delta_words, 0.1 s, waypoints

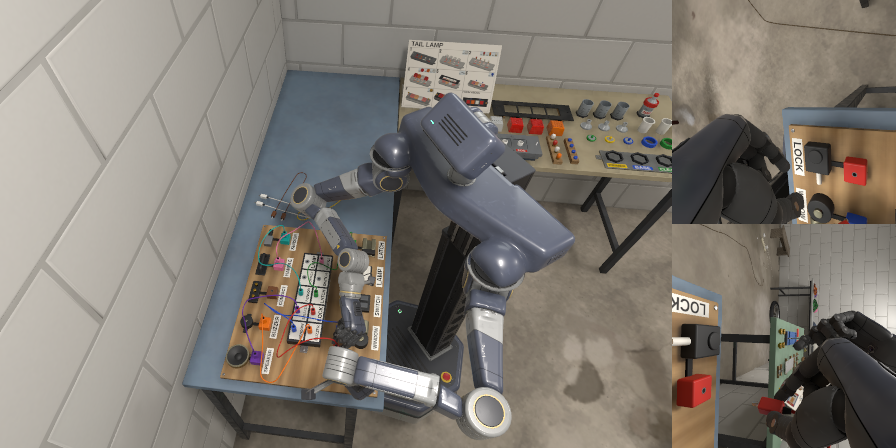R 6 1141 461, -56 68 -48, 57 -11 -82, 3, tips 15 33 124, 16 57 126, 7 45 63, -10 43 56, -22 42 51. L 42 1122 378, -8 75 66, -55 -59 60, 12, tips 15 -28 124, 15 -67 125, 6 -43 74, -10 -41 66, -21 -39 60. Base. Camera 1289, 0 79 61, 100 0 0

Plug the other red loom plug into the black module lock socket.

R right 1 down 58 near 17 tipaway 3 tipleft 3 close 3t501513496i502487495m500500500r501499500l500500500 L right 11 near 24 tipnear 3 ccw 22 tipright 15 open 1t500500500i500501500m500500498r500500499l500500500 B500500500
